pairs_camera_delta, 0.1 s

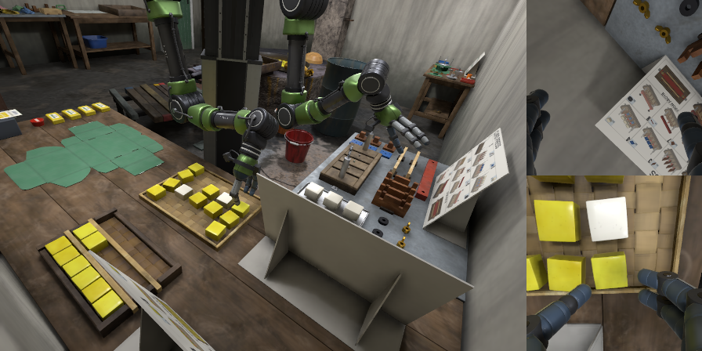R -63 64 824, -11 80 59, 50 -46 73, 47, tips 0 -32 145, 12 32 147, -12 32 147. L 440 -87 778, 54 84 -9, 13 3 99, 126, tips 0 75 145, 12 -74 147, -12 -74 147. Base. Camera 622, 11 -80 -58

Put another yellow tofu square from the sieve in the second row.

R: position x=+0 y=+4 z=+2 rotation rx=-0.1 ry=+0.1 rz=-0.2 grip=+1 thumb thumb_x=+0 thumb_y=+0 thumb_z=+0 index index_x=+0 index_y=+0 index_z=+0 middle middle_x=+0 middle_y=+0 middle_z=+0 | L: position x=+0 y=+0 z=+0 index index_x=+0 index_y=+0 index_z=+0 middle middle_x=+0 middle_y=+0 middle_z=+0 | base forward=+0 left=+0 turn_left=+0.0
